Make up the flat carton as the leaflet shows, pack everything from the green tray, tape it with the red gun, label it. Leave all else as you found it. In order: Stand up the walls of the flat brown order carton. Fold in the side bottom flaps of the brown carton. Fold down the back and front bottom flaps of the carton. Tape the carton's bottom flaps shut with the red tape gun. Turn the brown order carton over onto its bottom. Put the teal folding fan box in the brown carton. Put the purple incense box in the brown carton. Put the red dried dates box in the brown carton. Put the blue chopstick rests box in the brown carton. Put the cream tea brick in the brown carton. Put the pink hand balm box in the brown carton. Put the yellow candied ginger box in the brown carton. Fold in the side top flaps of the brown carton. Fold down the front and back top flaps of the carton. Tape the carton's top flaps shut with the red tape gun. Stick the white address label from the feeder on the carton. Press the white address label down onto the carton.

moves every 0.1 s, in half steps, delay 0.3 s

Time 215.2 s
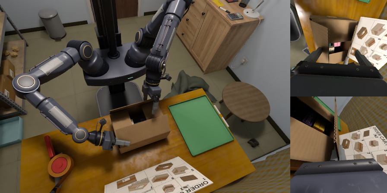C558 R492701303594535496524428434003e380650349 L517682342496588452532456416110e545590432

L502552502
R500504504 L500540506
L502526506
hold
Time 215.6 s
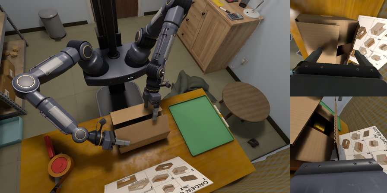C558 R492701303594535496524428435003e380649349 L518691339496584446531450419108e543591427

R500504502500498500500 L500510508
hold
R500504502500498500517
hold
hold
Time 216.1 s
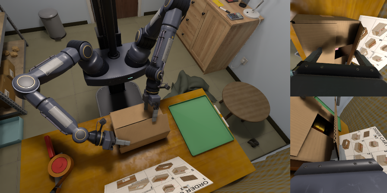C558 R492701303594535496524428435003e380650349 L518694339496584445531449420109e540591425

hold
hold
hold
R498502506
R495492514
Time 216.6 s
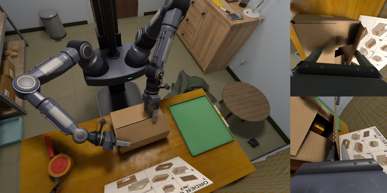C558 R493701303594534496524428435019e380650349 L518694339496584445531449420109e540591425

R487480521
R467470522
R445466521
R423460516e446468543
R411458513500498502500e444468549 L502512506504500500500
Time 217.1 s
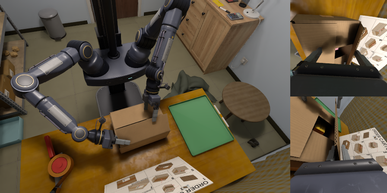C558 R491698305594534497524428435020e377646352 L518694339496584445531449420109e540591425

R404462505496492506500e458460546 L504518504516498501500
R406466499493486510500 L506526500530496502500
R414474494487482519500 L506532500538496504500
R428482494485478523500 L504532500538496504500
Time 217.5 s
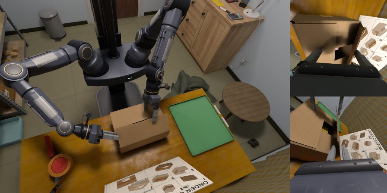C558 R473689308593536498526428436020e366638362 L518694339496585447531450419109e542593424

R433484491483474525500 L504534502536496504500
R433484491483474525500 L504534504536498504500e517548445
R433482491483476525500 L504534504538498506500e513552443
R433484489483476525500 L502534506536498506500e503550446
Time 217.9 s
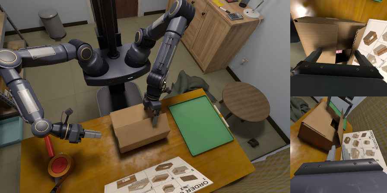C558 R455684307587549507545427448020e366629367 L518698337495595470535474410110e547600414

R433484489483474525500 L502528506524500503500
R435484491485474523500
R433486491485476523500
R433490491483476525500
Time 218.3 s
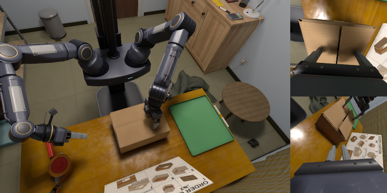C558 R439681304574565515566432468020e369624367 L519702337492600495536498407109e548609405

R437498491483476525500
R439506491483474525500
R439514491483476525500e504500496
R441520491483476525500
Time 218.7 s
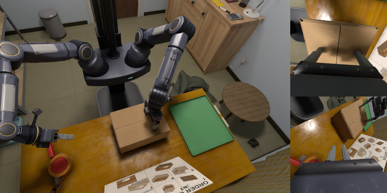C558 R424679302558579518581443489020e372621367 L519702337492600497536499407109e548609405

R444528493483476525500
R448536495483476525500
R448542493483476525500
R450546493483476525500
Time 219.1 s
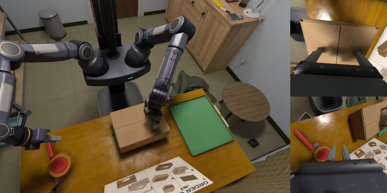C558 R411683300539590517590459511020e372621367 L519702337492600497536500407109e548609405

R450552493483476525500
R452550495483476525500
R454548494483478523500
R462540494487480521500e490506505
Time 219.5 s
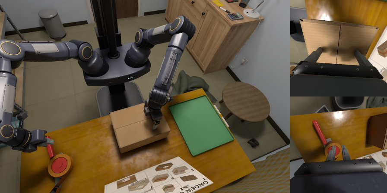C558 R401691298521597511592476530020e372620367 L519702337492600497536500407109e548609405

R474528495491486515500
R490512499494494506500
R496502502
hold
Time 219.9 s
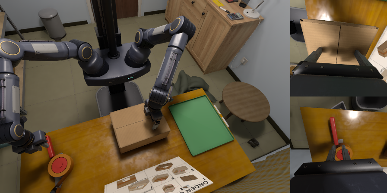C558 R390703296502600501587498549020e370621368 L519702337492600497536500407109e548609405

hold
hold
hold
hold
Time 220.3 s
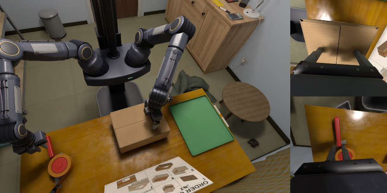C558 R389704296500600500587500550020e370621368 L519702337492600497536500407109e548609405

R504498502
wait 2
R502498502
hold
R502502502500500500536
R502528502
R500556500
R500568500
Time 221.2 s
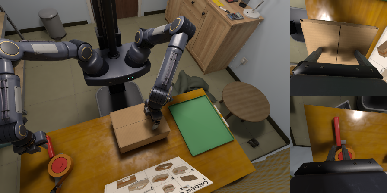C558 R389704296500600500587500550020e370621368 L519702337492600497536500407109e548609405

R500566502
R502562502
R502554500
R502550502
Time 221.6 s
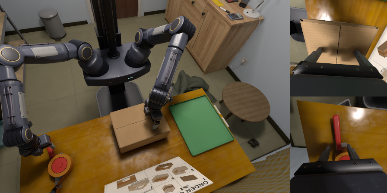C558 R389716296501600500587499550056e370625366 L519702337492600497536500407109e548609405

R500546502e495530488
R500528502e496522492
Re498508498
hold
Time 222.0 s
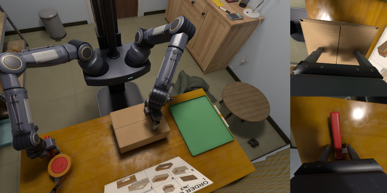C558 R389730296500600500587500550056e369633362 L519702337492600497536500407109e548609405

hold
R502498502500500502460
R502498502500500502460
R502498502500500500460
hold
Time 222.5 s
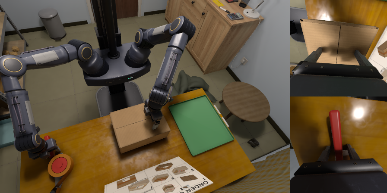C558 R389731296500600500587500550056e369634361 L519702337492600497536500407109e548609405

R500498502500500500460
R502498500500500500465
hold
hold
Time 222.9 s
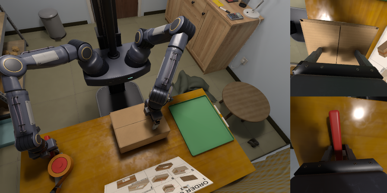C558 R389731296500600500587500550027e369634361 L519702337492600497536500407109e548609405

R500480502
R500446502
R508422498496502498500
R516414497494506494500
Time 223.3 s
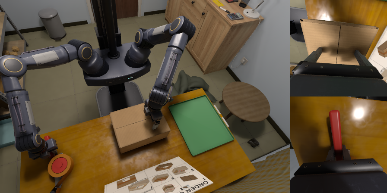C558 R389731296500600500587500550022e369634361 L519702337492600497536500407109e548609405

R528436495491514488500
R543466488487522483500
R539488488487522485500e492498506
R520494495
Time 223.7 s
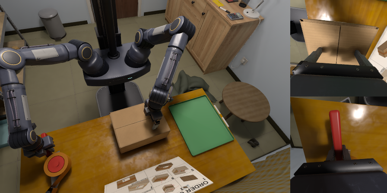C558 R391716295502600498588499547022e370625366 L519702337492600497536500407109e548609405

hold
R502496502498500498500
hold
R514496497494506494500
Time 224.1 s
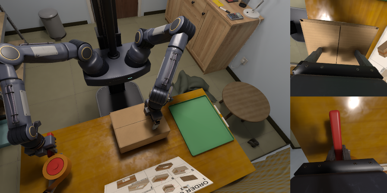C558 R397714293509599492593495536022e369624367 L519702337492600497536500407109e548609405

R536496492489518485500
R549492487487526479500
R551488487487530479500
R552486489487528477500
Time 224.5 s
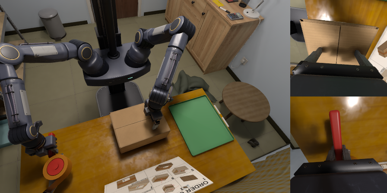C558 R401714292513598488595491530022e369624367 L519702337492600497536500407109e548609405

R552486491489528475500
R550486491491528474500
R546484494493528476500
R546482494493528476500
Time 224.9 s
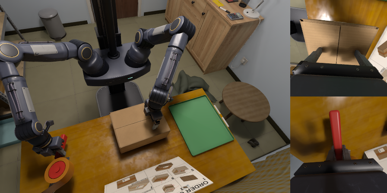C558 R410712290524594477597478512022e369623368 L519702337492600497536500407109e548609405

R546480496495526474500
R544478498495526472500
R542476496495526472500e494498506
R538476498497526474500e496498504
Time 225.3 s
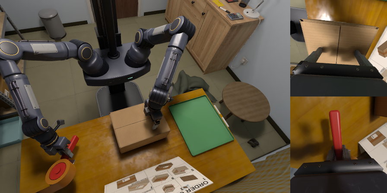C558 R421710288535588467592461492022e369621369 L519702337492600497536500407109e548609405

R536478500499526474500e498496504
R538474500499524472500e500496504
R536474502499524472500e500496504
R532474502499524474500e500496504
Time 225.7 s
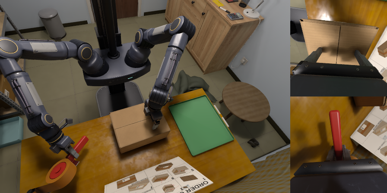C558 R430705287545578457576441473022e369620371 L519702337492600497536500407109e548609405

R530472502501522474500
R530472502501522472500
R528472505503522472500
R526472505503522472500
